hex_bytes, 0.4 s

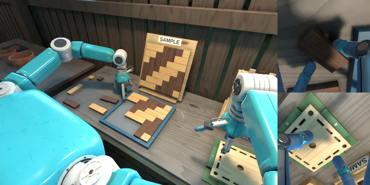R 259 438 300, 0 100 0, 55 0 84, 43, tips 0 -28 123, 93 0 112, 0 28 123, -94 0 110. L -113 565 769, -1 100 0, 99 1 11, 39, tips 0 26 124, 93 0 111, 0 -26 124, -96 0 108. Base. Camera 588, -2 60 80, 100 4 0

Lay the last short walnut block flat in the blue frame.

800800800800800800A9C8008008008008008008008008008008008007F880285D800800800DCB8007C37DF7E680082680085A7D3811800818800800800
